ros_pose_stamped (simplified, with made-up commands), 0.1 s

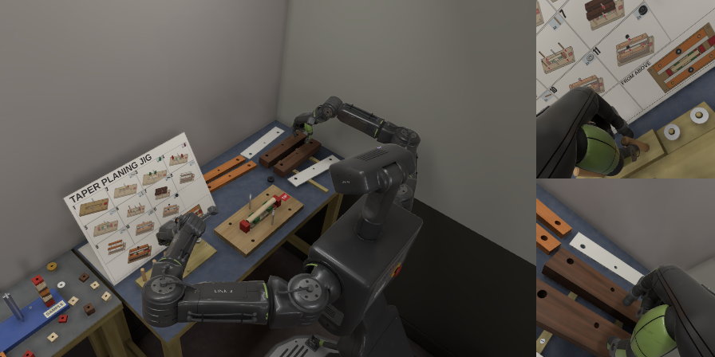R 560 -479 136, 1 0 -100, 100 -1 1, 27, tips 15 18 124, 15 76 125, 7 43 74, -10 40 66, -21 39 60. L 537 204 75, 0 0 -100, -100 0 0, 1, tips 15 -34 124, 16 -56 126, 6 -44 72, -10 -40 64, -21 -39 58. Base. Camera -189 710 1204, 44 -58 -68, -75 -65 7
right_pose: {position: {x: 0.5598, y: -0.4791, z: 0.1363}, orientation: {x: 0.710, y: 0.705, z: 0.002, w: 0.002}}
right_gripper: {position: 0.0270}
right_thumb: {thumb_x: 0.0150, thumb_y: 0.0177, thumb_z: 0.1242}
right_index: {index_x: 0.0146, index_y: 0.0760, index_z: 0.1253}
right_middle: {middle_x: 0.0066, middle_y: 0.0433, middle_z: 0.0737}
right_ring: {ring_x: -0.0097, ring_y: 0.0404, ring_z: 0.0661}
right_little: {little_x: -0.0215, little_y: 0.0389, little_z: 0.0595}
left_pose: {position: {x: 0.5371, y: 0.2039, z: 0.0754}, orientation: {x: -0.706, y: 0.709, z: 0.000, w: 0.002}}
left_gripper: {position: 0.0007}
left_thumb: {thumb_x: 0.0150, thumb_y: -0.0344, thumb_z: 0.1245}
left_index: {index_x: 0.0160, index_y: -0.0563, index_z: 0.1255}
left_middle: {middle_x: 0.0061, middle_y: -0.0440, middle_z: 0.0719}
left_ring: {ring_x: -0.0095, ring_y: -0.0403, ring_z: 0.0635}
left_little: {little_x: -0.0210, little_y: -0.0394, little_z: 0.0575}
base: {forward: 0.0000, left: 0.0000, turn_left: 0.000}

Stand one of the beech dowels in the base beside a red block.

right_pose: {position: {x: 0.5598, y: -0.4789, z: 0.1365}, orientation: {x: 0.710, y: 0.705, z: 0.002, w: 0.002}}
right_gripper: {position: 0.0268}
right_thumb: {thumb_x: 0.0151, thumb_y: 0.0170, thumb_z: 0.1242}
right_index: {index_x: 0.0146, index_y: 0.0759, index_z: 0.1253}
right_little: {little_x: -0.0217, little_y: 0.0389, little_z: 0.0593}
left_pose: {position: {x: 0.5369, y: 0.2039, z: 0.0876}, orientation: {x: -0.706, y: 0.709, z: 0.000, w: 0.002}}
left_gripper: {position: 0.0000}
left_thumb: {thumb_x: 0.0159, thumb_y: -0.0451, thumb_z: 0.1216}
left_index: {index_x: 0.0176, index_y: -0.0473, index_z: 0.1228}
left_middle: {middle_x: 0.0061, middle_y: -0.0440, middle_z: 0.0689}
left_ring: {ring_x: -0.0095, ring_y: -0.0404, ring_z: 0.0606}
left_little: {little_x: -0.0206, little_y: -0.0404, little_z: 0.0560}
base: {forward: -0.0001, left: 0.0000, turn_left: 0.000}
